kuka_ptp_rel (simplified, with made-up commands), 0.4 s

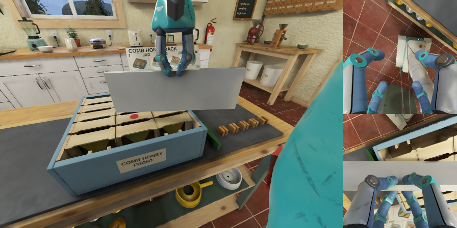R joints 67 76 -60 130 94 -91 69, 342 -286 274, -2 -2 -100, 100 0 -2, 13, tips 0 -14 122, 14 0 122, 0 13 123, -13 0 123. L joints 74 63 -78 125 -95 79 38, 359 217 210, -1 -1 -100, 77 -63 -1, 68, tips 0 41 123, 41 0 123, 0 -41 123, -41 0 123. Torso joints 526. Base. Head -46 34. Camera 138 -64 358, 58 -59 -56, -72 -70 0

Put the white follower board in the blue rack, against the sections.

R: PTP_REL {A1 5.85, A2 -17.42, A3 -2.77, A4 -5.85, A5 -2.12, A6 -4.25, A7 -2.86}
R: GRIP(0.0)
L: PTP_REL {A1 -0.05, A2 -0.12, A3 -0.06, A4 -0.01, A5 -0.13, A6 -0.01, A7 0.10}
L: GRIP(68.1)
SET_torso({t1 0.9})
